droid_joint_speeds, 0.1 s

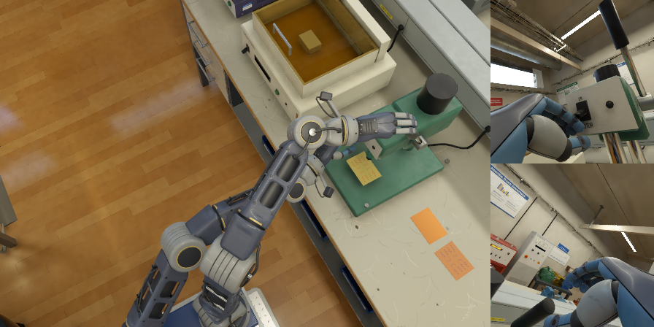R joints 79 7 18 67 -70 54 82, 307 -679 515, -9 -73 -68, -48 -56 67, 55, tips 12 6 105, 18 73 105, 4 73 105, -10 74 102. L joints -56 53 44 56 11 -20 -11, 389 -667 274, -13 -90 -42, -55 42 -72, 8, tips 13 -27 104, 17 -44 103, 4 -51 106, -10 -52 102. Torso joints 433. Camera 29 -203 1413, 37 -14 -92, -47 -88 -5

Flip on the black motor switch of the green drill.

[0.00, 0.00, 0.00, 0.00, 0.00, 0.00, 0.00, 0.33, 0.000, 0.000, 0.000, 0.000, 0.000, 0.000, 0.000, 0.000, 0.000, 0.000, 0.000, 0.000, -0.02, -0.08, -0.06, -0.02, 0.11, 0.07, -0.03, 0.85, 0.000, 0.000, 0.000, 0.004, -0.020, -0.004, 0.000, 0.000, 0.000, 0.000, 0.000, 0.000, 0.000]
